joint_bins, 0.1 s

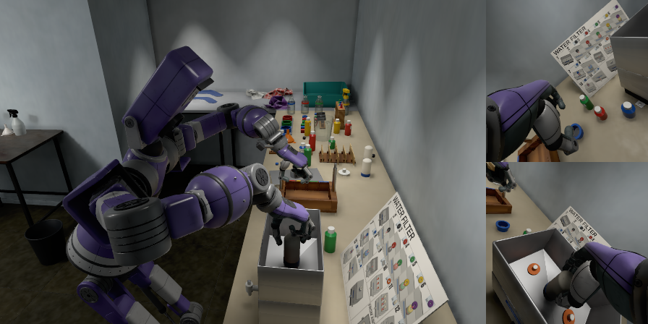R joints 148 52 -115 122 78 -56 54, 493 -128 253, 0 -1 -100, 93 36 0, 46, tips 15 16 124, 24 77 126, 6 77 126, -10 41 66. L joints 119 65 -84 123 68 -73 52, 496 201 234, 0 0 -100, -99 17 0, 23, tips 17 -20 106, 17 -73 108, 6 -44 74, -10 -40 66. Torso joints 435. Base. Camera 507 -847 818, -16 89 -43, 99 16 -4

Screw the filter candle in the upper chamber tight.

121 131 134 117 156 134 72 121 128 128 128 128 128 128 128 128 128 128 128 128 128 128 128 128 128 128 128 63 128 128 128 128 128 128 128 128 128 128 128 128 128 128 128 128
